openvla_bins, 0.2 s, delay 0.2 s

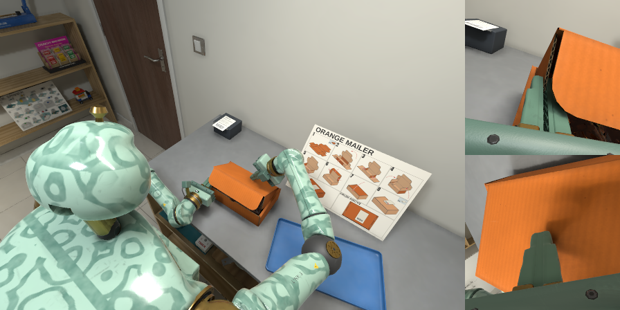R 85 86 902, -50 33 80, 65 76 9, 0. L -74 92 939, 54 -60 59, 84 34 -43, 2. Base. Camera 1657, 2 -70 -71

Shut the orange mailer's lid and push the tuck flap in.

128 128 128 128 128 128 0 128 128 128 128 128 128 1 128 128 128
